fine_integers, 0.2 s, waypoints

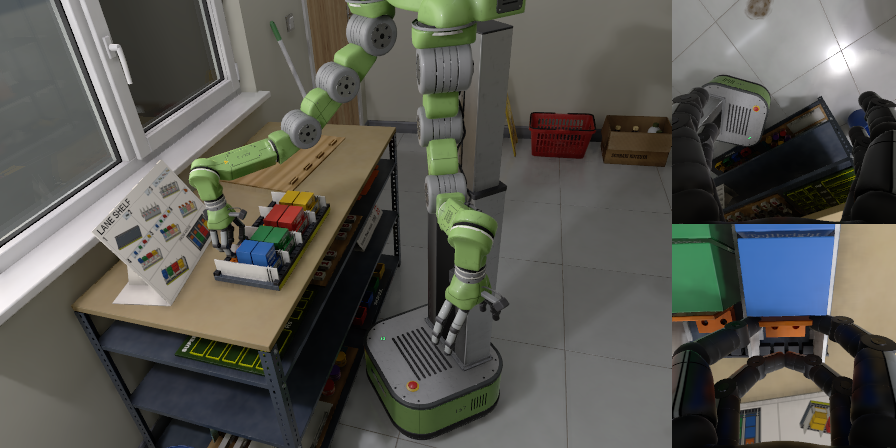R 622 -96 89, -8 7 -99, 64 77 0, 39, tips 18 -26 146, 18 29 146, -18 5 140, -18 -5 139. L 213 528 143, 0 0 -100, 97 26 0, 126, tips 18 74 147, 18 -74 147, -18 -74 147, -18 74 147. Base. Camera 667 1171 957, -24 -79 -56, -93 35 -10
62183,-9580,8867,-10265,-28660,-599,3896,1811,-2587,14621,1842,2909,14632,-1842,514,13957,-1842,-505,13942,21254,52846,14295,19090,24926,14,12610,1842,7400,14658,1842,-7407,14654,-1842,-7407,14654,-1842,7407,14654,0,0,0

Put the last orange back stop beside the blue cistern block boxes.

62175,-9520,8376,-10265,-28669,-620,2408,1820,620,13221,1842,-1688,12337,-1842,-1353,12878,-1842,1352,12866,21243,52837,14303,19088,24924,29,12610,1842,7401,14657,1842,-7409,14653,-1842,-7408,14653,-1842,7408,14653,-3,-5,1
